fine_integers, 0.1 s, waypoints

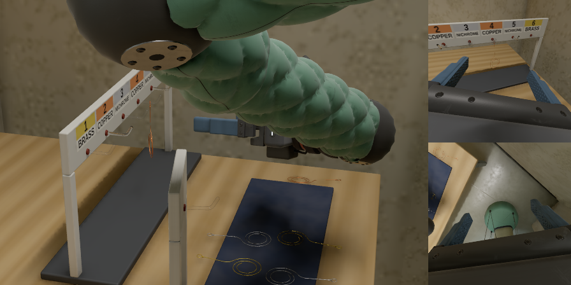R 669 -125 296, 0 0 -100, 0 -100 0, 110. L 805 267 160, 90 41 -14, 37 -90 -23, 110. Camera 22 841 543, 75 -53 -39, -58 -82 1
66922,-12532,29645,31409,6,-58,11000,80466,26742,16004,-20817,-2010,-17243,11000

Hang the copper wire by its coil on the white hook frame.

done
